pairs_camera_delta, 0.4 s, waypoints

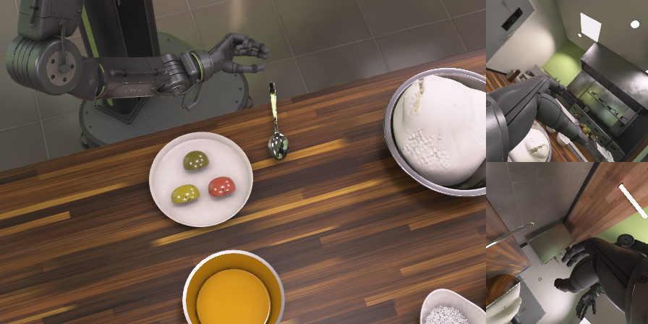R 38 -207 1488, 99 12 -3, 11 -72 68, 31, tips 13 17 105, 20 62 105, 5 61 105, -8 34 56, -18 33 50. L 300 -433 1272, -28 84 -46, -94 -16 29, 81, tips 13 10 103, 18 -89 104, 3 -89 105, -11 -90 102, -24 -88 86. Camera 1375, 2 -42 -91

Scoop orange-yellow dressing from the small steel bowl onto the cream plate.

R: position x=-11 y=-8 z=+23 rotation rx=-34.5 ry=-11.8 rz=-6.4 grip=+1 thumb thumb_x=+0 thumb_y=-1 thumb_z=+0 index index_x=+0 index_y=+0 index_z=+0 middle middle_x=+0 middle_y=+0 middle_z=+0 ring ring_x=+0 ring_y=+0 ring_z=+0 little little_x=+0 little_y=+0 little_z=+0 | L: position x=+0 y=+0 z=+0 rotation rx=+0.0 ry=+0.0 rz=+0.0
